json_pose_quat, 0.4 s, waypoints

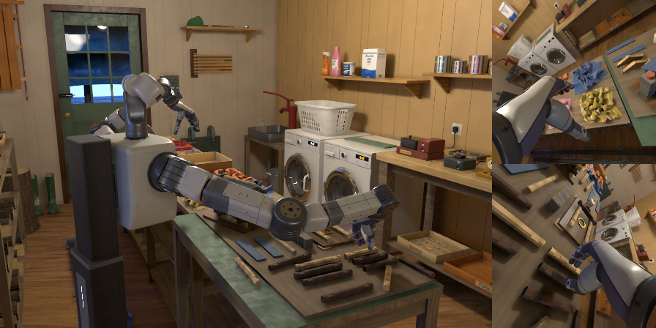R 614 -510 73, 21 -6 -98, 29 96 1, 29, tips 14 25 124, 24 68 125, 6 69 125, -10 40 66, -21 39 59. L 479 380 366, 0 0 -100, -100 0 0, 96, tips 15 12 123, 21 -106 124, 4 -106 125, -13 -107 122, -28 -104 102. Base. Camera -593 -1330 685, 62 75 -23, 77 -64 0
{"right": {"position": [0.614, -0.510, 0.073], "rotation": [0.109, 0.144, 0.983, -0.013], "gripper": 0.029, "thumb": [0.014, 0.025, 0.124], "index": [0.024, 0.068, 0.125], "middle": [0.006, 0.069, 0.125], "ring": [-0.010, 0.040, 0.066], "little": [-0.021, 0.039, 0.059]}, "left": {"position": [0.479, 0.380, 0.366], "rotation": [0.000, 0.707, -0.707, 0.001], "gripper": 0.096, "thumb": [0.015, 0.012, 0.123], "index": [0.021, -0.106, 0.124], "middle": [0.004, -0.106, 0.125], "ring": [-0.013, -0.107, 0.122], "little": [-0.028, -0.104, 0.102]}, "base": [0.000, 0.000, 0.000]}

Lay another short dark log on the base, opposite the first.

{"right": {"position": [0.611, -0.522, 0.060], "rotation": [0.108, 0.147, 0.983, -0.018], "thumb": [0.015, 0.024, 0.124]}, "left": {"position": [0.480, 0.380, 0.366]}}
